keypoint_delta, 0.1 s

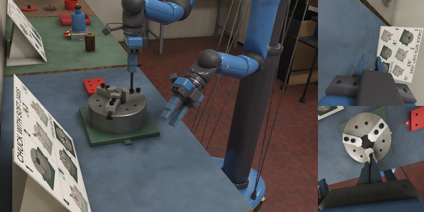R -67 462 1096, 0 100 0, -24 0 97, 7. L 65 519 858, -52 64 -56, -67 -72 -19, 30. Base. Camera 685, 3 49 87, 100 -6 0

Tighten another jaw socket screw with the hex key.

R500504500498499507501499492 L500500500 B500500500
